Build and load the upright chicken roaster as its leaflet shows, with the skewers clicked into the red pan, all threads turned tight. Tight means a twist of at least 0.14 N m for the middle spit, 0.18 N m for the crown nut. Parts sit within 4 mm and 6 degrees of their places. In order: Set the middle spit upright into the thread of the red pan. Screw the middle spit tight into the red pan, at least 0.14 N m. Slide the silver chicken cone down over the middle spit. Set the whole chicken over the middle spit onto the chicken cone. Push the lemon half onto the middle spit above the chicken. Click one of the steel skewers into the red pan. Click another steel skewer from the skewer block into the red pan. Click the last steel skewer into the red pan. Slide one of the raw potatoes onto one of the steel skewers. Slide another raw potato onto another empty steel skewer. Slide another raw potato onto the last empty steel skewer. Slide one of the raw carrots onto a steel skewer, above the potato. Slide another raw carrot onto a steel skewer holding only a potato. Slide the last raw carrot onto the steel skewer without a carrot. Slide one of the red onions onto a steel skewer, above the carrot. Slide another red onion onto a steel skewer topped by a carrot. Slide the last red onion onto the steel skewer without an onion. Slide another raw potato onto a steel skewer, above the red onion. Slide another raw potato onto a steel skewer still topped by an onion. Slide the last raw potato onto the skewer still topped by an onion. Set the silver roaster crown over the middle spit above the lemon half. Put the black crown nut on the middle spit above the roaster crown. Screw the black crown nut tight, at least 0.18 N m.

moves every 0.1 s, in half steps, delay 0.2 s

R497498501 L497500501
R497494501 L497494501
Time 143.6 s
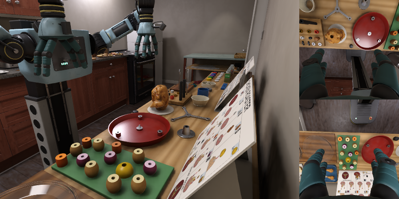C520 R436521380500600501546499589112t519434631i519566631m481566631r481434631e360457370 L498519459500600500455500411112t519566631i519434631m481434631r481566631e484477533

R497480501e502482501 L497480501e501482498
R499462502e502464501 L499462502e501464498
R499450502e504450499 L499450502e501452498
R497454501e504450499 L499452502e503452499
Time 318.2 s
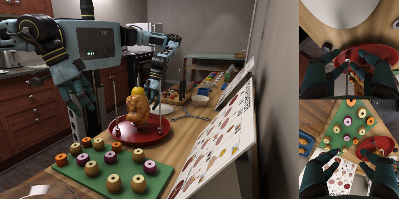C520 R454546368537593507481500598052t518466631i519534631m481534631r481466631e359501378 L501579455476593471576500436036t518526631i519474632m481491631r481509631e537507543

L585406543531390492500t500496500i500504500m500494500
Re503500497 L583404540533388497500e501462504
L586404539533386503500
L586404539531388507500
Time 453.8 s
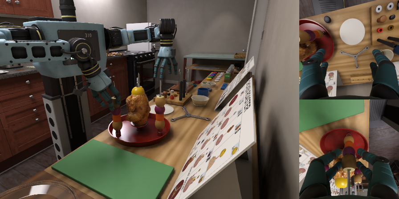C520 R463559404529591530428500570036t518474631i519526632m481525632r481474632e383506346 L524548465500600500564500577098t518557632i519442632m481443632r481557632e512498540

R477488475499502502500t500494500i500506500m500508499r500492499 L606612457499484497500t500489498i500510499m500510499r500489499
R456474450496508505500m500506499r500494499e441478498 L608614458499484497500t500488492i500511495m500511495r500488493
R442454424487520512500r500497499 L604612458499484496500t500485485i500512489m500512489r500487487e522536414
R439438408479532522500m500501500 L599608461499484496500t500485484i500518483m500517483r500484483
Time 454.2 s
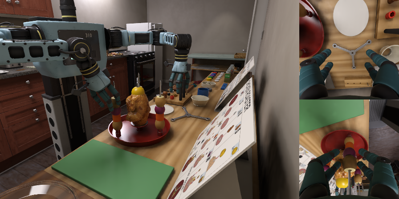C520 R460557400528592529429499571046t518469631i519531632m481531632r481468632e378505346 L542566457498600500557501582073t518543629i519454630m481454630r481545630e516503529

R448434407477538528500 L582600467499486496500t500488488i500515485m500514485r500487486
R459440419479536529500 L561590477499490496500t500491491i500511488m500511488r500490489
R474458448486526521500 L536560487t500492495i500508492m500508492r500491493
R486478474492514512500 Lt500493498i500508496m500508496r500492497
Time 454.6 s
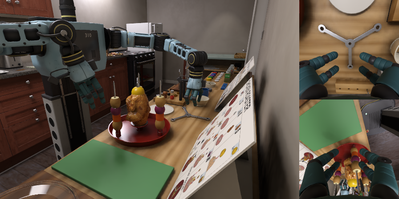C520 R451547384519597513444500583048t518468631i519532632m481532631r481468631e370498347 L557584451498600501550500587038t518526611i519472613m481472613r481528613e519510514

Li500505498m500505498r500497499
Li500505499m500505499r500496499
R497498501 Lt500498499i500503498m500503498r500497498
Lt500496498i500506497m500506497r500493497
